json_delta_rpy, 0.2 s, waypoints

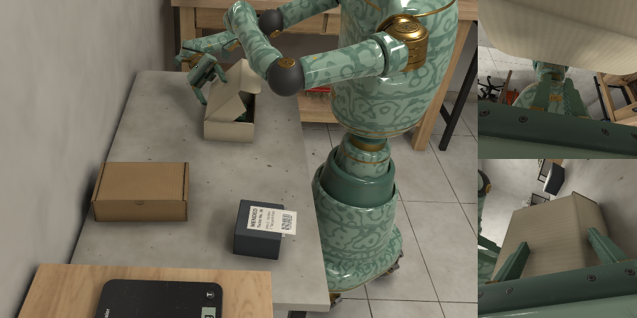R 541 -20 105, -35 91 -22, 61 4 -79, 93. L 375 26 193, -46 -9 -89, -3 -99 12, 20. Base. Camera 555 1323 911, -6 -78 -63, -100 5 5

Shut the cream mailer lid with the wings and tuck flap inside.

{"right": {"position": {"x": 0.9, "y": 0.9, "z": 0.2}, "rotation": {"roll": -0.1, "pitch": 0.0, "yaw": 0.0}}, "left": {"position": {"x": -1.4, "y": -3.2, "z": -5.4}, "rotation": {"roll": -0.3, "pitch": -0.1, "yaw": 0.1}}, "base": {"forward": -0.4, "left": -0.8, "turn_left": 0.0}}
